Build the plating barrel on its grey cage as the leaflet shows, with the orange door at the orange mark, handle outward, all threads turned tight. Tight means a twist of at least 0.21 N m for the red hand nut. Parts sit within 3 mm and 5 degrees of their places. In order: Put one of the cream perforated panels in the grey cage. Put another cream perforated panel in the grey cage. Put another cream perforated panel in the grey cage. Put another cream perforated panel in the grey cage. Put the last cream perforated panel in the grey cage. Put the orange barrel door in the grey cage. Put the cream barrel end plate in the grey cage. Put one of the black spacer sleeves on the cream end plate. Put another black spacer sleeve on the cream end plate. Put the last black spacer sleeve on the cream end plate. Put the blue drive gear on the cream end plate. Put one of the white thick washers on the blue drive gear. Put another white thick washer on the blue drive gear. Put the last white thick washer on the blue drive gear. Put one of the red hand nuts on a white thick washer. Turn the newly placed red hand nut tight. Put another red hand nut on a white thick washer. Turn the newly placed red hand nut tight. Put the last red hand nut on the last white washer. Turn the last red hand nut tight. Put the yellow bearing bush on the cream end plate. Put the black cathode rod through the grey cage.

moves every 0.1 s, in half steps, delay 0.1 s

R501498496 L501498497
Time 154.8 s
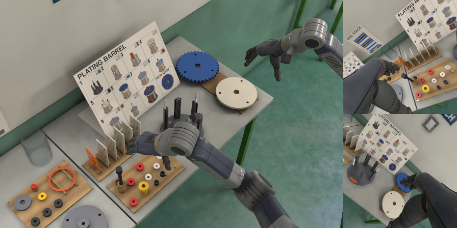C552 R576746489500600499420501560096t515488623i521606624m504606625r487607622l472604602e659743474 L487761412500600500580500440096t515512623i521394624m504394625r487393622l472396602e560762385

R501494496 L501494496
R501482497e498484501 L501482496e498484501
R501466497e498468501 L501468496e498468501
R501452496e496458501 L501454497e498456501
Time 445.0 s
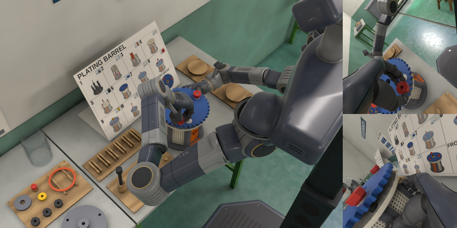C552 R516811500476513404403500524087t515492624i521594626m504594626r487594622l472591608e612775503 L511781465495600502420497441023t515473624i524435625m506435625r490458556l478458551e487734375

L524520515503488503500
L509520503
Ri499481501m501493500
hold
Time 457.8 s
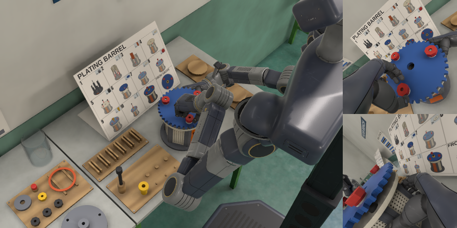C552 R516811500476513404403500524087t515492624i521593626m504594626r488593621l472591608e612775504 L517786471501600502581500442035t515478624i523429625m506428626r490460566l479461560e509765385

L503504495496442501500
L502500499498450501500t500496500i500504500m500505500e554528554
L503498503500468500500e579536535
L505502496498484501500t500496500i500504500m500506500e576530513
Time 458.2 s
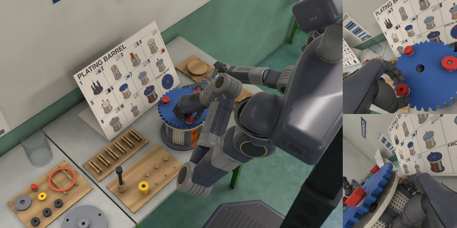C552 R516811500476513404403500524087t515492624i521593626m504594626r488593621l472591608e612775504 L517786471500600501598500479031t515477624i523431625m506431626r490460566l479461560e519772399

L502504493498500501500t500496500i500504500m500506500
L500504494498518501500t500501500i500504500m500502500
Rt501529503i500482501r500495501 L501502496498546501500t500498500i501500500m500502499
L501502496500568500500t500486496i500504498m500506497r500499498l500500498
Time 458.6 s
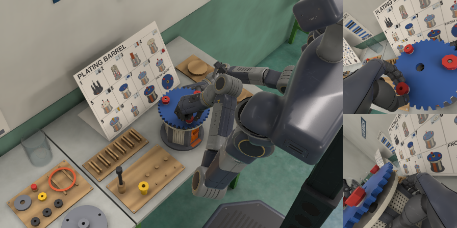C552 R516811500476513404403500524087t515492624i521593626m504594626r488593621l472591608e612775504 L517787470500600499596500473026t516476624i523435625m506435626r490460566l479461560e530776399

L503500497502574499500t501474492i499509497m500510496r500500497l501500497
L504498501502572499500t502471490i498514496m500512495r500500497
L503496501501572502500i498514496r500500497l501499497e612504507
L503496501501578502500i498515495m499514494r500500497
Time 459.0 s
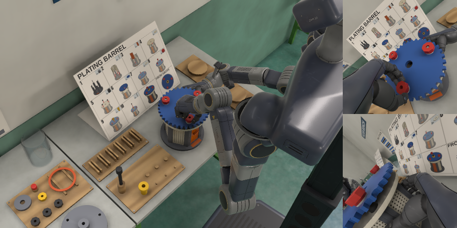C552 R516811500476514404403500524087t515492624i521593626m504594626r487593622l472591608e612775504 L517787470501600499568499427022t515472624i524435625m506436625r490460563l479461557e551780389

L502498499501592502500t503474491i498513496m499512496r500500497l501499498
L499498498503602501500t503476491i498512496m499511496r500500497l500500498
L501498496502608499500t502477493i498511497m500509497l500500498
L500498494500610500500t501479493i498510497m500507497r500499497l500500498
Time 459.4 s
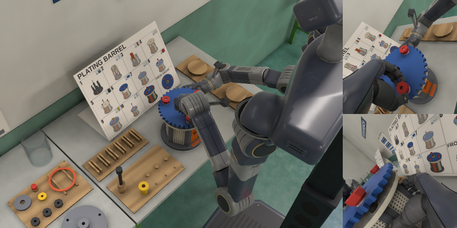C552 R516811501476513404403500524087t515492624i521593626m504594626r487593622l472591608e612775504 L517787470500600500505500400021t516473624i524435625m506437625r490460559l479460554e549780389

L501498496500608500500t501481494i498510497l500499498
L501498496499608498500t501483495i499509497m500507497e362444510
L501498497497610499500r499499499l500499499
Rt502529503r500496500 L501498496498610501500t500484495m500507497l500499499
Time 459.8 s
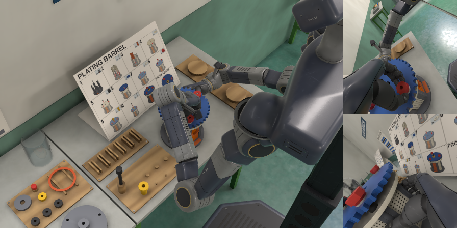C552 R516811500476513404403500524087t515492624i521593626m504594626r487593622l472591608e612775504 L517787470500600500438500421022t516472624i524435625m506436625r490459557l479459552e518771387

L501498497500608500500t500483495r499499499e413432563
L501498497500608500500t501482495i498510497m500508497r500498499e410410566
L501498497500608500500t501481494i498511497e408384571
L501498497500608500500m500509497e422372583
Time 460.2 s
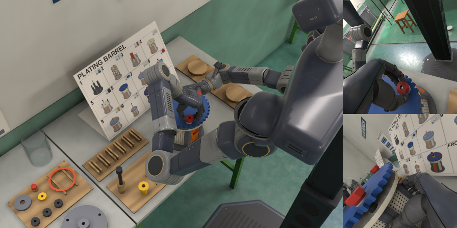C552 R516811500476513404403500524087t515492624i521593626m504594626r487593622l472591608e612775503 L517787470500600500400500503022t515472624i524435625m506436625r490457556l478458551e497755399

L501498497500608500500e447368594
L499496498498592501500t501488497i499507498m500505498e474388587
L499496498498556501500t500498500i500501500m500501500e493434555
L501498497500524500500t500501500i500499500m500499500
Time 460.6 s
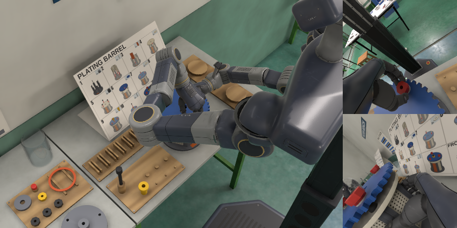C552 R516811500476513404403500524087t516492624i521593626m504594626r487593622l472591608e612775503 L517787470500600500427500568023t516473624i524434625m506436625r490457556l478458551e485729417

Lt500502500i500497500m500497500e500490506
Lt500503500i500496500m500496500
L501498497500500500500t500504500i500496500m500494500r500501501l500501501
Lm500494500r500500503
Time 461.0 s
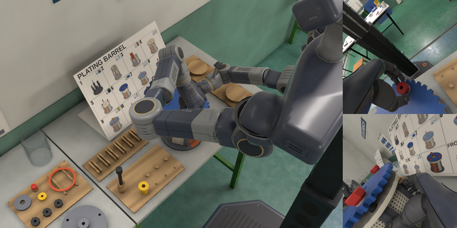C552 R516811500476513404403500525087t515492624i521593626m504594626r487593622l472591608e612775503 L517787470500600500430500572029t516476624i524431625m506432626r490457556l478458551e485725420

Lm500497500r500501505l501502505
L501500497500492500500r500503505l501501504
L501500497500454500500r500502506l501502504
L501500497500414500500r500500503l500501504e486524427
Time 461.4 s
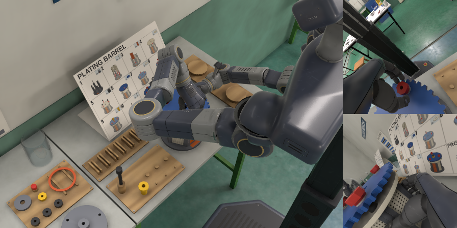C552 R516811500476513404403500524087t515492624i521594626m504594626r487593622l472591608e612775503 L517787470500600500426500567035t515478624i524429625m506428626r490459561l479460555e485725419

L499498496500394500500r500499503
L501498496502390499500r500500502e494528392
L501498497503390501500l500499501
L501498497500390500500r500501501e510524391
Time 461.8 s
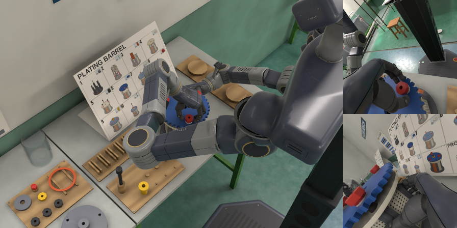C552 R516811500476513404403500525087t515492624i521594626m504594626r487593622l472591608e612775503 L517787470500600500400500495035t516478624i524429625m506428626r490459565l478461559e483731400

L503500497500390500500
L502500499502392499500e522512408
Rt500529503m499493500 L504498499502398499500e530522425
L503498497500402500500e542546444
